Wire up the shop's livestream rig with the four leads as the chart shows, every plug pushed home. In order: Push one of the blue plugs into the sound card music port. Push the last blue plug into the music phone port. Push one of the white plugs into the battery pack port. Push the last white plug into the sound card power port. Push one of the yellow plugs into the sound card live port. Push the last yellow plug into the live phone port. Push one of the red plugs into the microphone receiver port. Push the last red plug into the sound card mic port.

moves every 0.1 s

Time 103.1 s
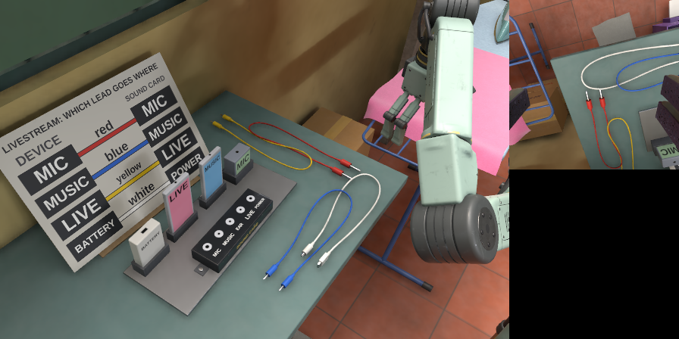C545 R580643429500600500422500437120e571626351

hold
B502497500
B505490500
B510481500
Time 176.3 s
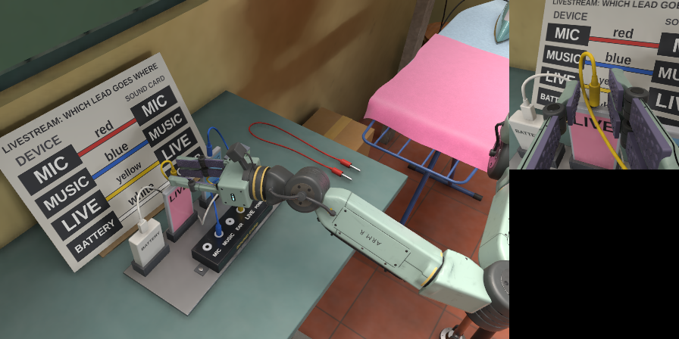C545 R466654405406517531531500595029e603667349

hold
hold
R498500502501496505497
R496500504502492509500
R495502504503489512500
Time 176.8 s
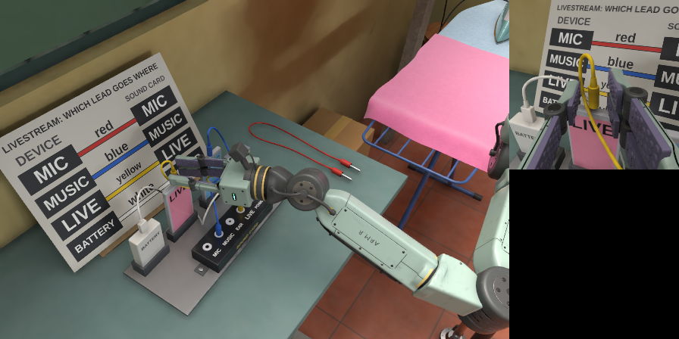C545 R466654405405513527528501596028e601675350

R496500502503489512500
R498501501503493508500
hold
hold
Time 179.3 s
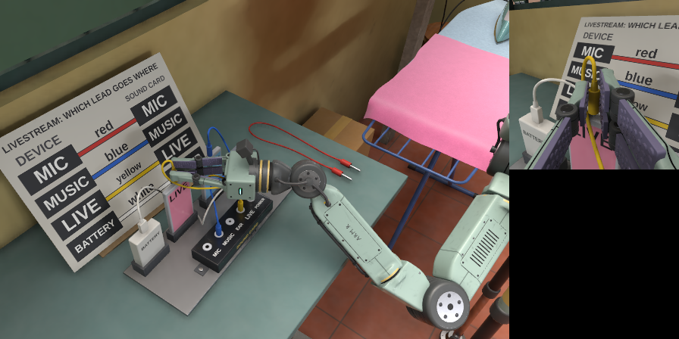C545 R465655406400499505505499600010e592705366

R499514500
R499515500
R498513500
hold
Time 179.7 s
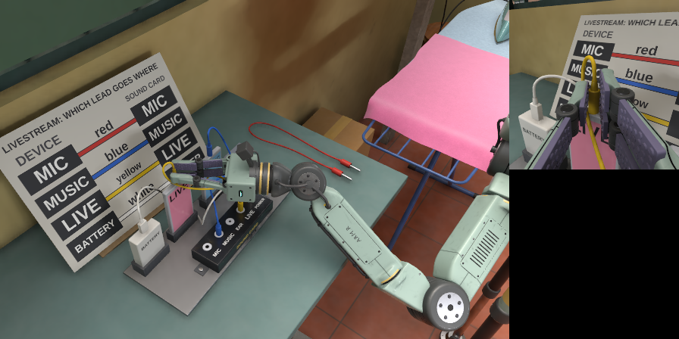C545 R465656406400499505505500600010e593706367

hold
R498506500500500498500
R499502500500500498514
R499501500
hold
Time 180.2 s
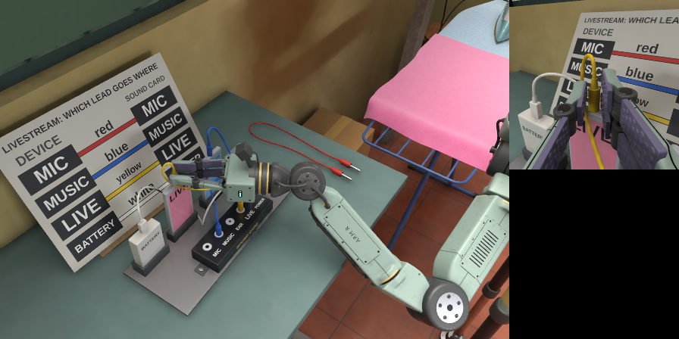C545 R465657406400500505505500600014e592705366

R500499500500500500500
R501500500500500500504
R504500500
R509497500500500500505
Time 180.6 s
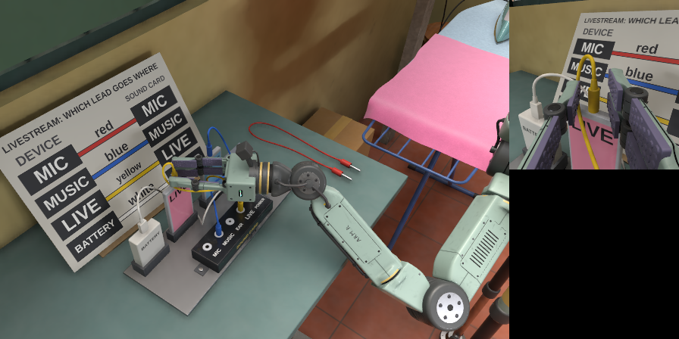C545 R465656406400501505505500600028e593705366

R512487500e503493494
R515475502e500484491
R524467508499501497500
R534468515497502493500
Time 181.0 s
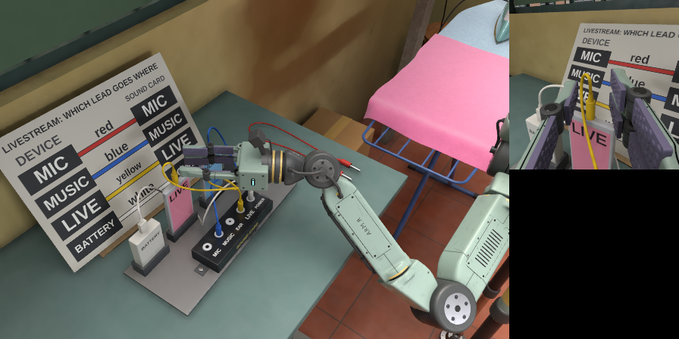C545 R472648408400502506506500600032e593700363

R540477520495504488500
R543489523494506483500e503456482
R544499525492507480500
R543505526492507479500
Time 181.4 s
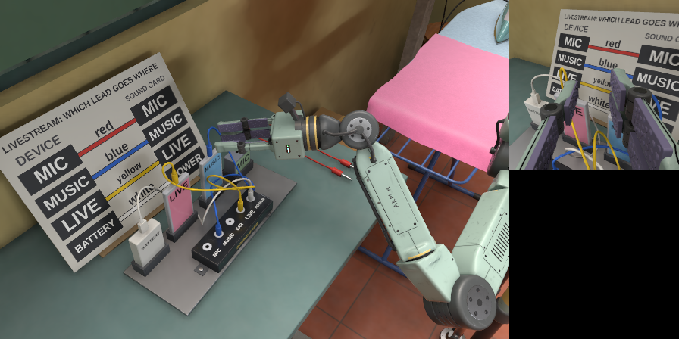C545 R488641416403520511512505599032e594684356

R542510527492507478500
R543514527491507478500
R542517527491507478500
R542519528491508477500
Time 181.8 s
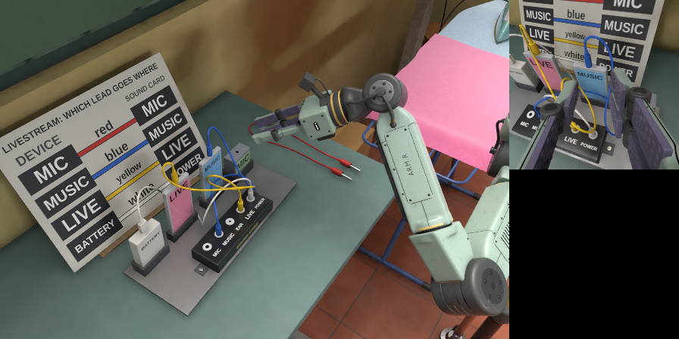C545 R508647428416553516526512596032e593669355

R541521528492508477500
R542523528491508476500e487471511
R541525528491507477500e493462509
R540526527491507477500e498456508
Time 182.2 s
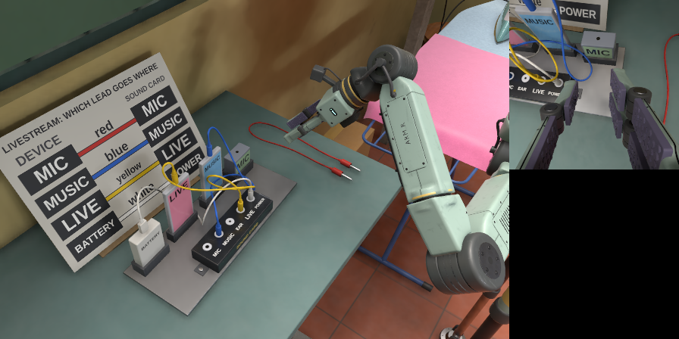C545 R525656440439578515540514591032e588656358

R540528527492507476500e497458511
R540529527492508476500e496460515
R540531527492508476500e489471520
R538531526492507477500
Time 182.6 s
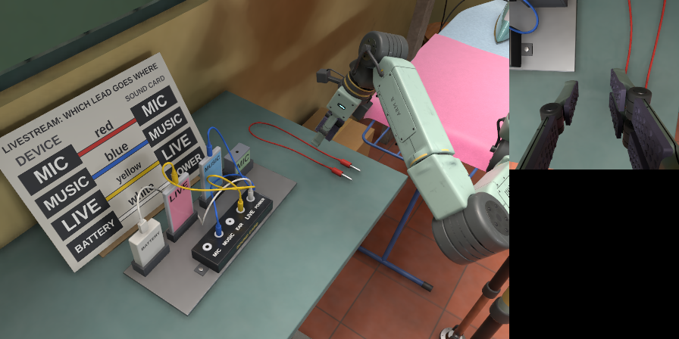C545 R542668451469595509553509584032e586640364

R536534525492507477500
R534535524492507478500
R526531518494505485500
R517525511497503492500
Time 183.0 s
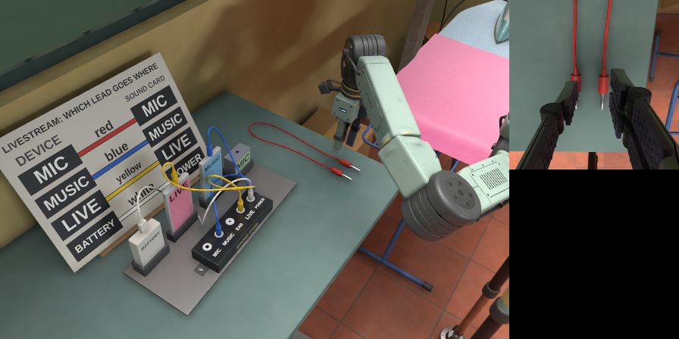C545 R555682461498600500562502578032e576641375

R507513505
R502505502
hold
hold
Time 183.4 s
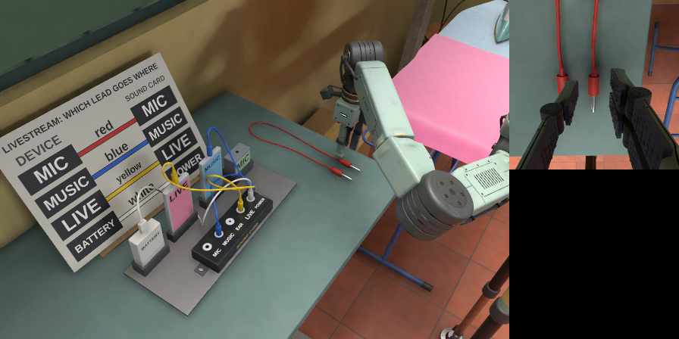C545 R557686462500600499563501578032e575642375

R500511499501501500497
R500522499
R499525499
R499519500
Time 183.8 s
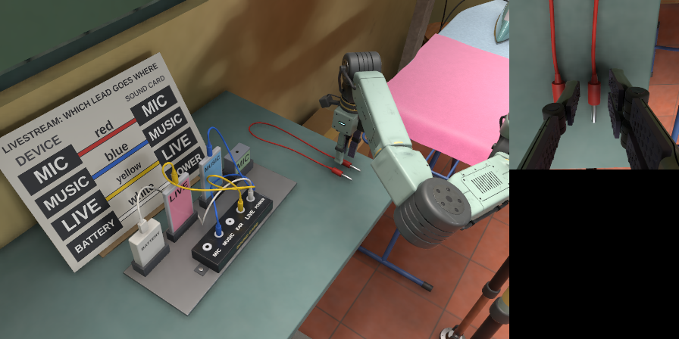C545 R557692462500600500564500577029e575646374

R500513500
R500508500500500500471
R500505500
hold
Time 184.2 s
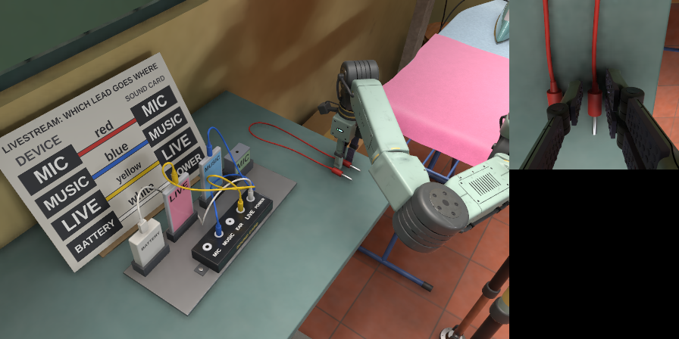C545 R557697462500600500564500577023e575648374

hold
R500500500
hold
hold
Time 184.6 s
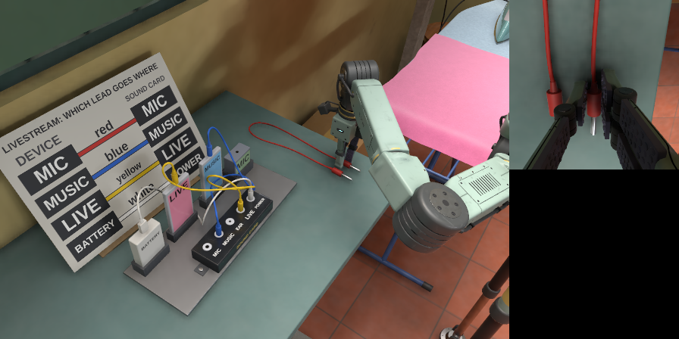C545 R557697462500600500564500577013e575648374

hold
R497487499
R492472498
R483459496e506472503
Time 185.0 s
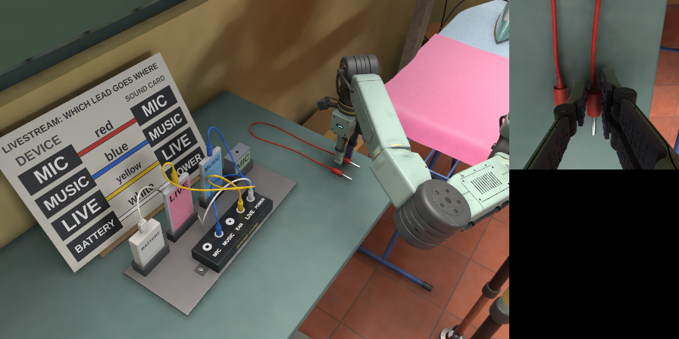C545 R556693461500600500563500577013e575645374

R474452495502499501500e510467502
R469452495508496506500e514478493
R467454494514493512500e517494483
R466458494518491517500
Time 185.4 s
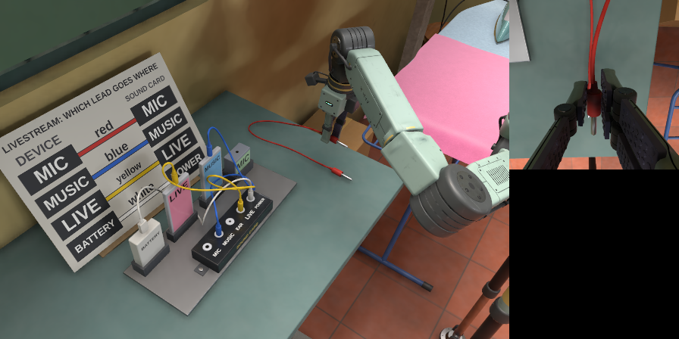C545 R543672459492599510560497580013e581636372

R466462494519491518500
R467466495520492520500
R467469495520492521500
R467471495520493523500
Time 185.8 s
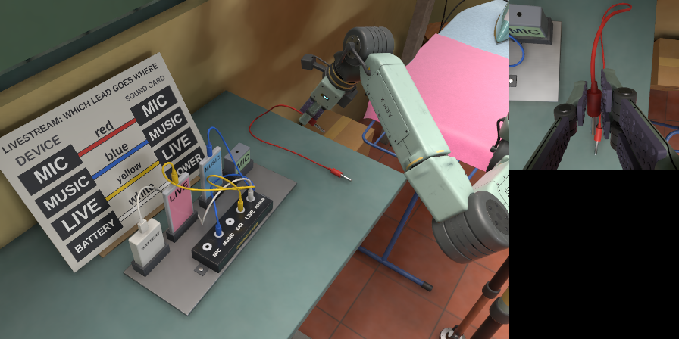C545 R529657457463586534551489585013e588642362

R467473495518494523500
R468476494517494524500
R468479494516495525500
R469483494514497526500
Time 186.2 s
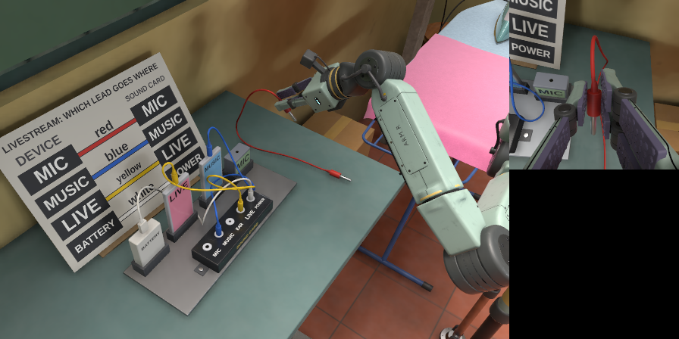C545 R517647454437563546549485586013e594654355

R469488495513498526500
R470494495511499526500
R470500494509500526500e499568506
R470511494507501526500e502575510
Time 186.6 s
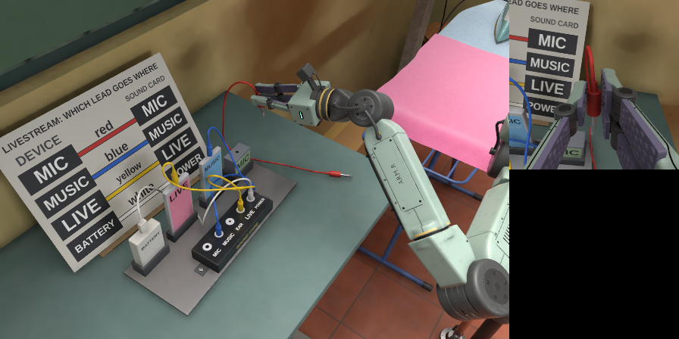C545 R503642451418523553552491585013e595675354

R472524495505501524500
R479541497503501516500
R486551498501500507500e516551512
R491547499e514536509
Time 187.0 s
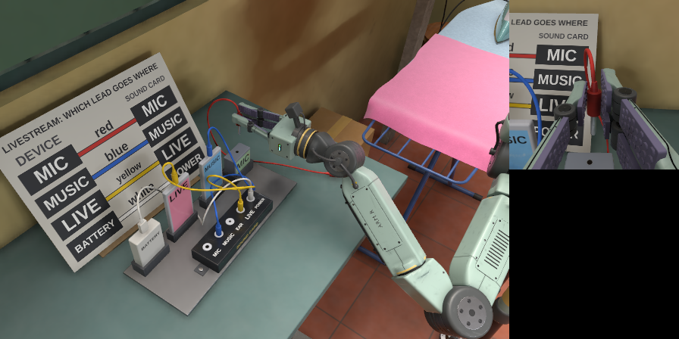C545 R494657449416501554554500584013e600701359

R496534500500500500500e511522505
R499518500e506510502
Re503503500
hold
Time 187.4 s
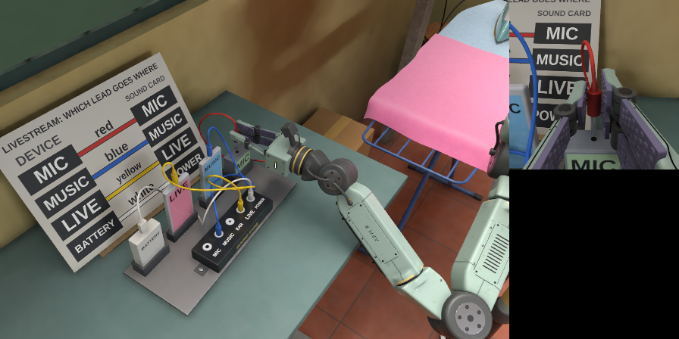C545 R492666449416500554554500584013e603707361

hold
hold
R501502500501500500500
R501504500502500501500
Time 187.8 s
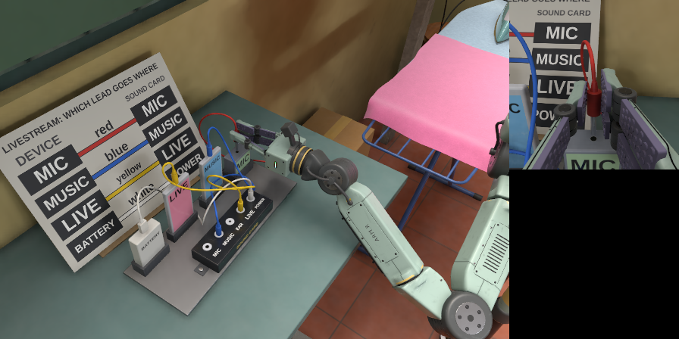C545 R492666449416501554554500584013e603708361

R500506500
R500506500
R500507499
R500508499
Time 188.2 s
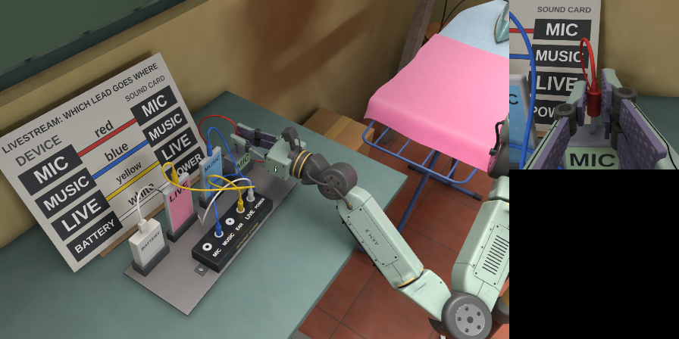C545 R493669449416499554554499584013e604711362

R500509500
R500509500
R500511500
R499513500
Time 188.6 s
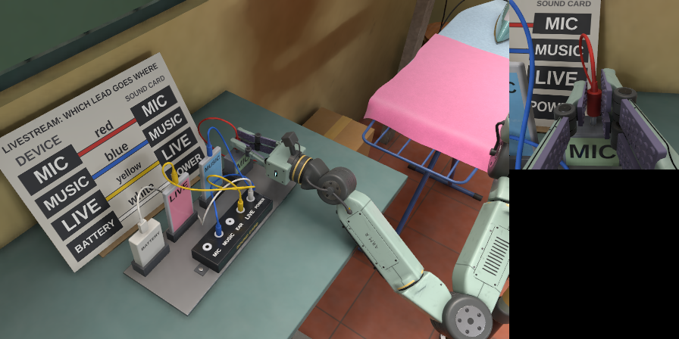C545 R493672449416498554554499584013e606713363

R499511500499500498500
R499514501e502498497
R499517501e502498497
R499519501498500496500e503500498
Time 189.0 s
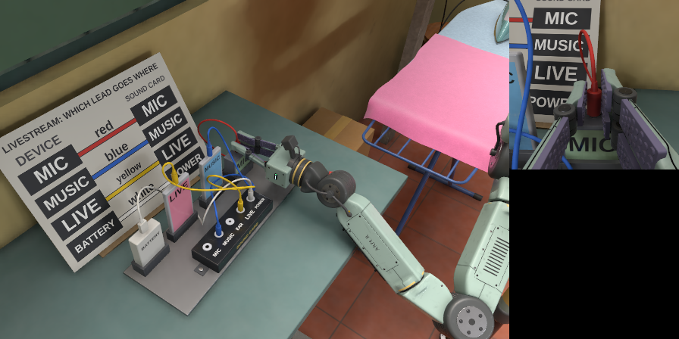C545 R493674449416498554554499584013e607714362

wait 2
R499510501
hold
R499509501
R499506500500500498500
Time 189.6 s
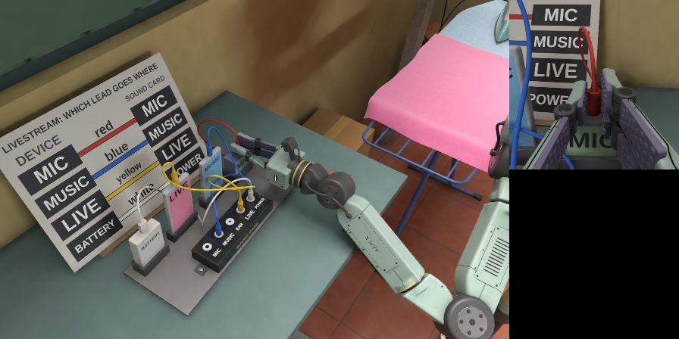C545 R493676449416498554554499584013e607714363

R499502500500500499514
hold
hold
R500499500
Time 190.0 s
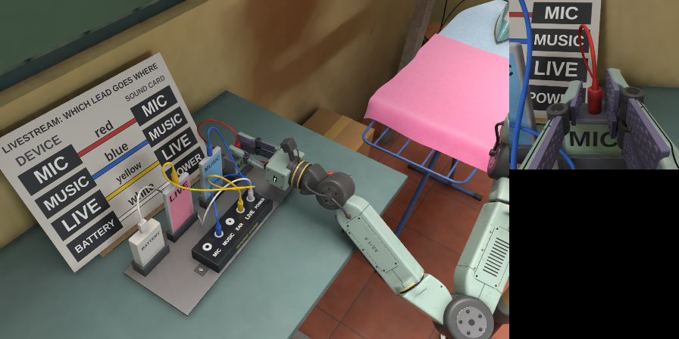C545 R493676449416499554554499584024e607715363

hold
hold
R501500500
R504499498
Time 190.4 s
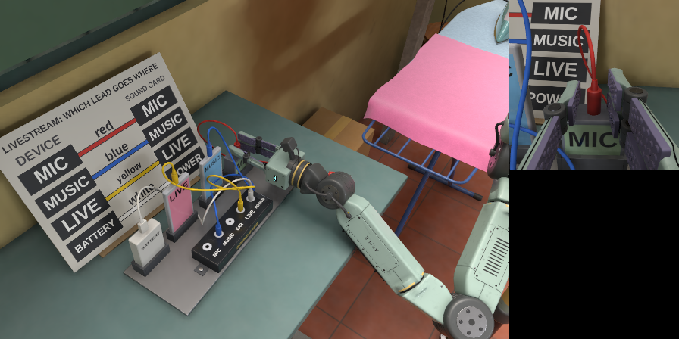C545 R493676449416499554554499584027e607714363

R507498495500500499505
R511493493497500496500
R514489494493501491500
R519486495489501486500e495442470
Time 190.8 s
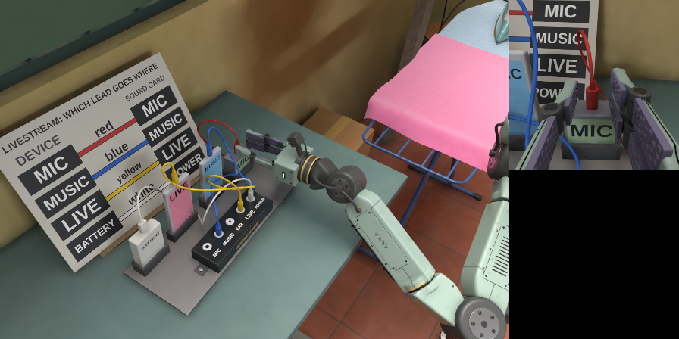C545 R498672446417510555555499584032e608708358

R522488495487501482500
R524490497485502480500
R525494499485502480500
R524497501485502480500
